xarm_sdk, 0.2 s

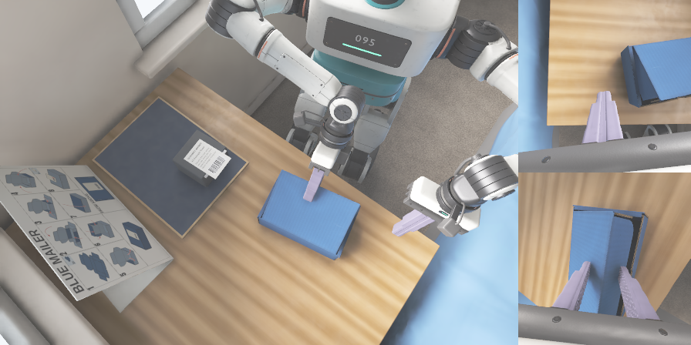R 493 18 132, 42 -2 -91, -91 3 -42, 48. L 516 238 162, 23 -19 -95, -7 -98 17, 0. Base. Camera 778 39 932, -31 -19 -93, -42 91 -5
right.set_servo_cartesian([493.3, 18.3, 131.5, -155.2, 0.0, -92.2])
right.set_gripper_position(320)
left.set_servo_cartesian([516.3, 237.6, 161.7, 169.7, -14.0, -1.7])
left.set_gripper_position(0)
base.move(0.0, 0.0, 0.0)

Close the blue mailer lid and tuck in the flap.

right.set_servo_cartesian([495.2, 17.3, 129.2, -151.4, 0.1, -92.2])
right.set_gripper_position(254)
left.set_servo_cartesian([516.5, 237.6, 161.5, 169.8, -14.0, -1.7])
base.move(0.1, 0.1, 0.0)
